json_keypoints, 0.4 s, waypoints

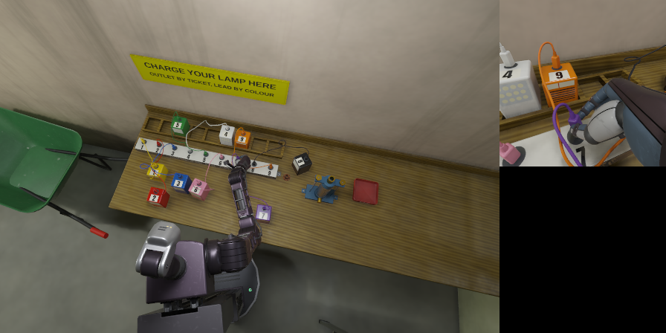R 568 -221 74, 54 33 -77, 51 -86 -1, 2, tips 13 29 105, 13 50 106, 6 38 53, -9 35 47, -18 35 43. Base. Camera -6 -221 1387, 37 -4 -93, -13 -99 -1
{"arm": {"points": [503.0, -261.2, 166.9, 562.2, -211.9, 74.3, 573.4, -230.7, 74.0], "thumb": [12.6, 29.4, 104.6], "index": [13.1, 50.0, 105.6], "middle": [5.5, 37.7, 52.7], "ring": [-8.5, 35.2, 47.5], "little": [-18.2, 35.1, 42.6]}, "base": [0.0, 0.0, 0.000]}

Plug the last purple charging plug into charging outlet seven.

{"arm": {"points": [486.8, -269.7, 146.0, 559.9, -210.8, 70.6, 570.2, -227.9, 69.8], "thumb": [15.7, 51.0, 95.9], "index": [17.1, 29.9, 96.8], "middle": [5.5, 37.2, 53.2], "ring": [-8.6, 35.8, 47.0], "little": [-17.8, 34.7, 43.3]}, "base": [-0.1, -0.1, 0.000]}
